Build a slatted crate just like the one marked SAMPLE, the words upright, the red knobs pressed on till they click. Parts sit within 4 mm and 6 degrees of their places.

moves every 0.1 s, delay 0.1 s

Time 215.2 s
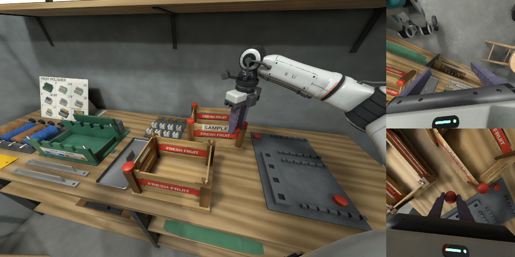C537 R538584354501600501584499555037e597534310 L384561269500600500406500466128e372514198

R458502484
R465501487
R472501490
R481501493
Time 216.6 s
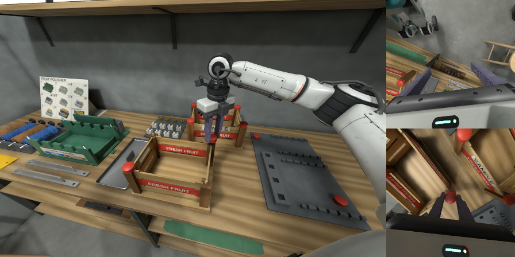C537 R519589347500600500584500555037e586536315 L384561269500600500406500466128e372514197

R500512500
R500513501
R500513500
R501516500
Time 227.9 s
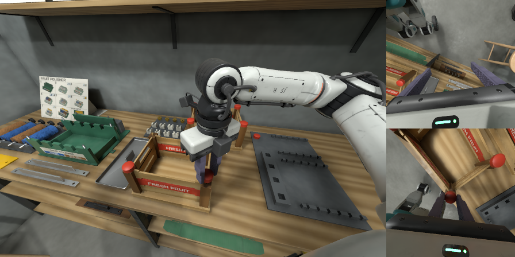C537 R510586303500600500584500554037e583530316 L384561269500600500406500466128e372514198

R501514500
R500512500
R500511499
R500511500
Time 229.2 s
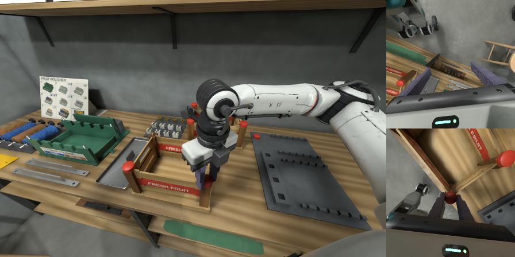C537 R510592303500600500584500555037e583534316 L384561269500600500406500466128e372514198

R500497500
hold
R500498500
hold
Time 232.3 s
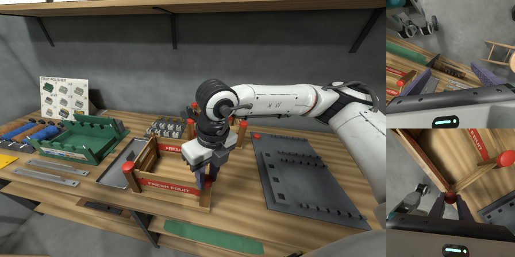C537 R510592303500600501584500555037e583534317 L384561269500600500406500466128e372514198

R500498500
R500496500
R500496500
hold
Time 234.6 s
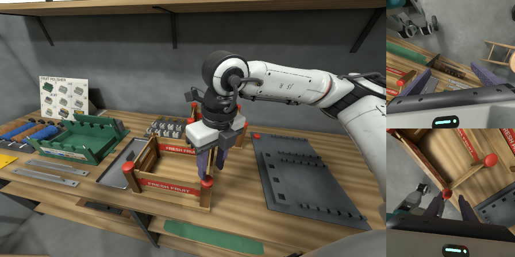C537 R516583309501600501587499550052e592531312 L384561269500600500406500466128e372514198

R540510536502509499500e536509481
R539510536503509499500
R539510536503509500500
R540510536503509500500
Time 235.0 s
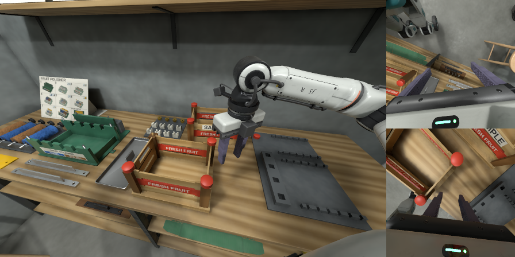C537 R534587325501600504593498537052e607535304 L384561269500600500406500466128e372514198

R540510536503509499500
R539510536503509499500
R539510536503509500500
R540509536503510500500
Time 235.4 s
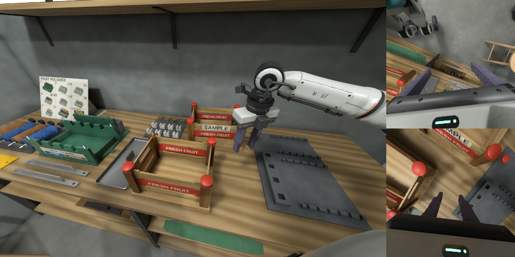C537 R552592341502600507597497523052e615538297 L384561269500600500406500466128e372514198

R540509536503510500500
R539510537504509500500
R538510537504509500500
R535510539503509500500
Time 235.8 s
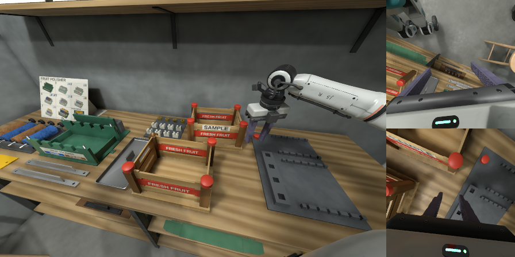C537 R570596357503599511600497509052e617540294 L384561269500600500406500466128e372514198

R532511542503509501500e494499507 Le500500499
R528513544504509501500
R525515545504509500500
R524517546503509500500
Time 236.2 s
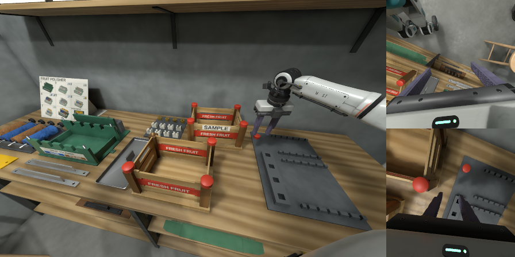C537 R584601375503599514600498495052e612540299 L384561269500600500406500466128e372514198

R524517546504508501500
R522516542504508501500
R519517538503507500500
R512520527503505500500
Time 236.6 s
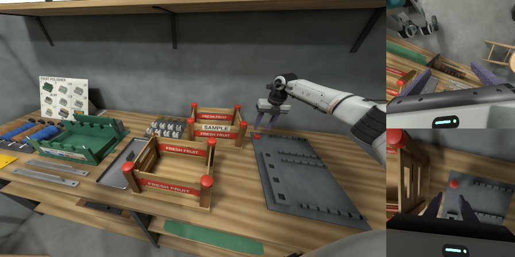C537 R595609394503599516598500482052e599543309 L384561269500600500406500466128e372514198

R505525515
R501522507
R498515503
R499507501
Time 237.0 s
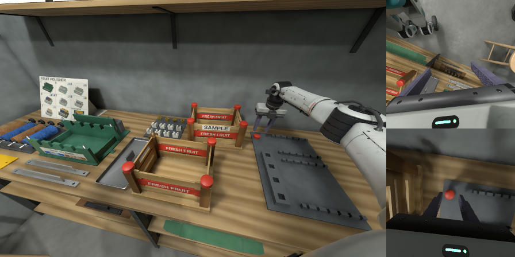C537 R598618399503598518598500479052e594547312 L384561269500600500406500466128e372514198

hold
hold
hold
R498506501500501500500
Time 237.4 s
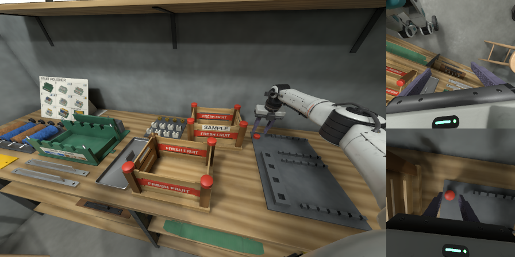C537 R598620399504598519598500479052e594547312 L384561269500600500406500466128e372514198

R497513501
R497518500
R499519500
R500515500
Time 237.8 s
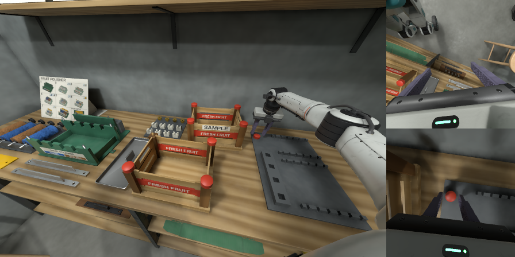C537 R597626399504598518598500478052e592550313 L384561269500600500406500466128e372514198

R500509500
R500504500
hold
R500500500
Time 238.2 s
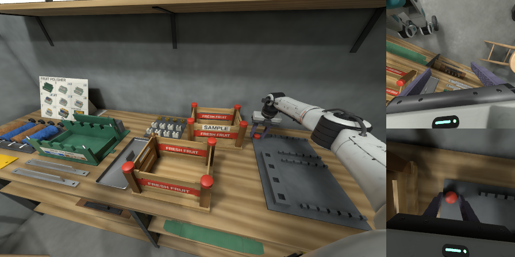C537 R597629399504598518598500478052e591552313 L384561269500600500406500466128e372514198

R500500500500500499474
hold
hold
hold
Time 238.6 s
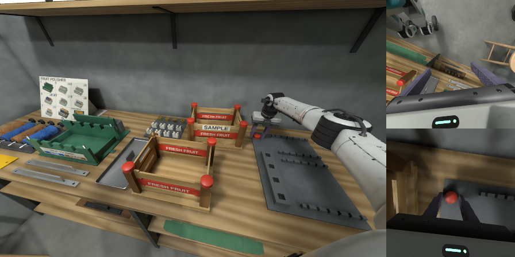C537 R597629399505598518598499478052e591552313 L384561269500600500406500466128e372514198

hold
hold
hold
hold
R500492500
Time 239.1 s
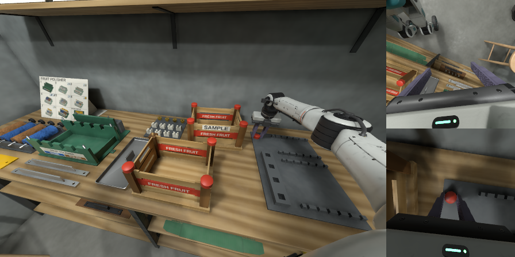C537 R597629399505598518598499478037e591552313 L384561269500600500406500466128e372514198

R500483500
R500477500
R499474499
R492466497500499501500
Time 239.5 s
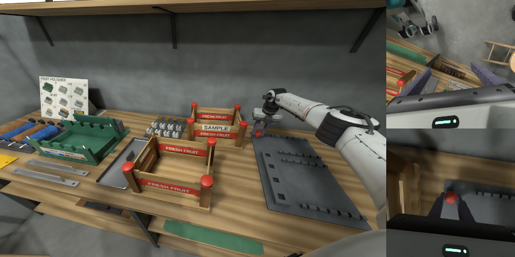C537 R597621400505598519598499478037e594547312 L384561269500600500406500466128e372514198

R482458495500498501500
R476455493500497500500
R472455492499497500500
R469457492499497500500
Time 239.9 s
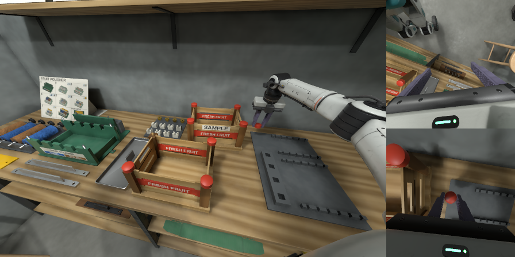C537 R588603397504598520598500482037e598540310 L384561269500600500406500466128e372514198

R466460491499497500500
R461466489499496500500
R455473488499495500500
R451482487499495500500e489490504
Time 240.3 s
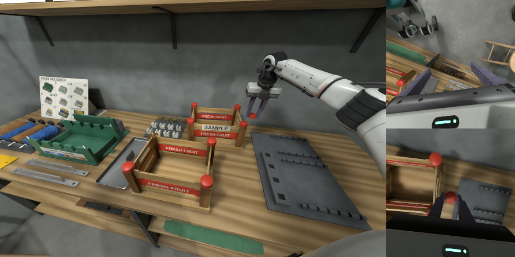C537 R572586393503598519599499487037e595534311 L384561269500600500406500466128e372514198

R448490487500494501500e489493505
R448496486500494501500e488498506
R448499485499494501500e483497508
R448501486499495500500
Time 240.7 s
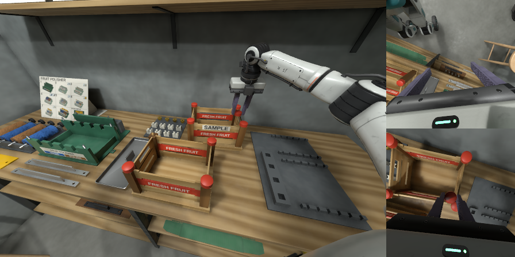C537 R549582387501598519600500496037e589532314 L384561269500600500406500466128e372514198

R447500486500495500500
R447500486500494501500
R448500486500494501500
R447500486500494500500
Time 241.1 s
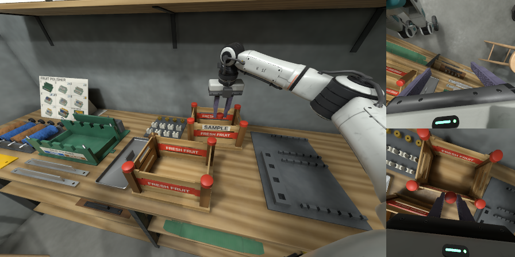C537 R526582380500598519600500504037e578531318 L384561269500600500406500466128e372514198

R447501486500494500500
R447501486500495501500
R448501486500495501500
R448501486500494500500
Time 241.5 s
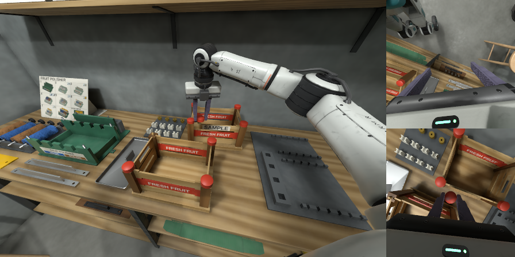C537 R502582374498598518599500513037e563530320 L384561269500600500406500466128e372514198

R447502486500494500500
R447502486501494501500
R448502486501494501500
R450502486500495500500
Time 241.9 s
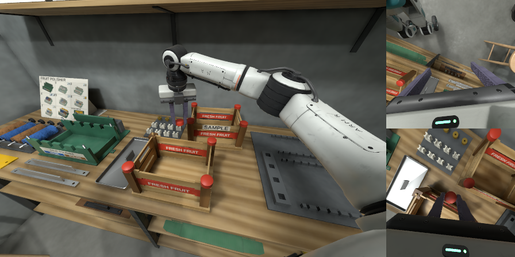C537 R479583368496598518598500522037e544530319 L384561269500600500406500466128e372514198

R453502487500495500500
R460501490501496501500
R469501492501497501500
R479500495501498500500
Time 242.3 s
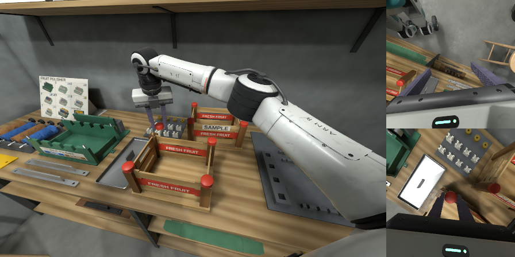C537 R460584362495598518596500528037e526530313 L384561269500600500406500466128e372514198

R487500497501498500500
R494500499
hold
R500500500
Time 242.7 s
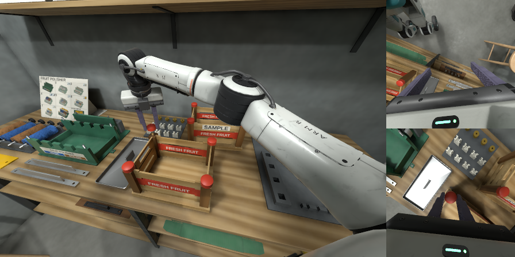C537 R455584361494598518595500530037e523529311 L384561269500600500406500466128e372514198

hold
hold
R501506498
R502511496
R501513497501499500500
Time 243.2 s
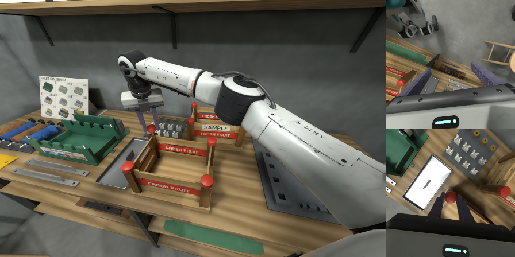C537 R455586360494598519595500530037e524531312 L384561269500600500406500466128e372514198

R501512498
R501511499
R500511500
R500512500
